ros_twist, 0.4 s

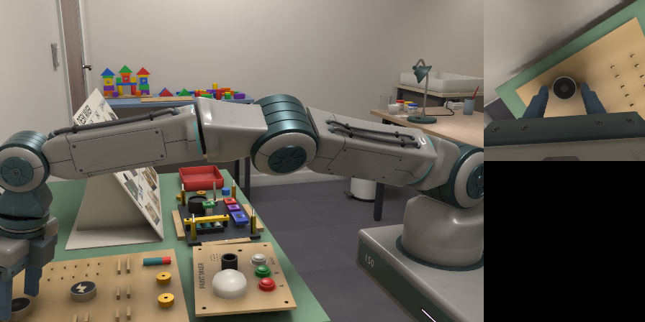R 815 17 32, 19 -9 -98, -45 -89 0, 52. Base. Camera 640 666 423, -25 -93 -29, -97 26 0

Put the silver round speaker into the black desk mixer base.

twist: {linear: {x: -0.001, y: 0.000, z: -0.003}, angular: {x: 0.00, y: 0.00, z: 0.00}}
gripper: {position: 0.052}
cmd_vel: {linear: {x: 0.000, y: 0.000}, angular: {z: 0.000}}
